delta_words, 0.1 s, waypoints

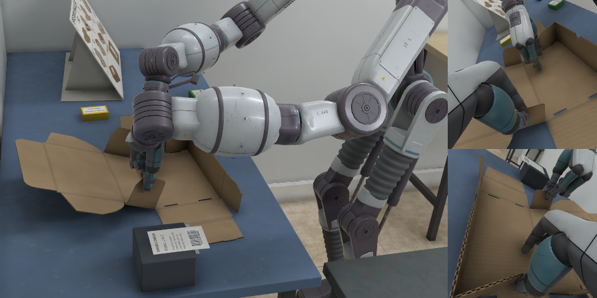R -121 854 1470, -1 100 -1, -7 -1 -100, 29, tips 20 24 153, 22 92 154, 8 54 93. L -132 794 1257, 0 100 0, 41 0 -91, 0, tips 22 -49 153, 25 -65 155, 9 -56 78. Base. Camera 877, 3 49 87, 100 -6 0

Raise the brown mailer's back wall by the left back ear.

R right 1 down 19 away 2 tipaway 1 open 4t506499501i499508501m500500500 L right 17 away 11 tipnear 2 ccw 5 tipleft 5 open 1t504470486i506529485m500500500 B500500500
